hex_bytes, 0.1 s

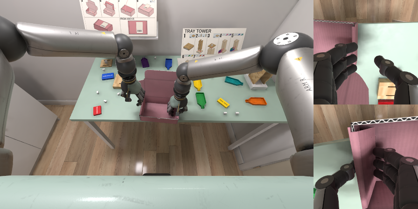R 116 673 399, 0 100 0, -99 0 11, 22, tips 0 -19 144, 23 21 146, 0 21 146, -23 20 146. L -119 564 407, 0 100 -1, -99 0 11, 30, tips 0 25 145, 23 -23 147, 0 -24 146, -23 -23 147. Base. Head 0 56. Camera 1504, 0 83 56, 100 0 0

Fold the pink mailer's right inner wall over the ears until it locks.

8007FB7FB800800800F268008137F88007F27FF8008008008007E67FA800800800800800800C34800800800800800800800800800800800800800800800800800
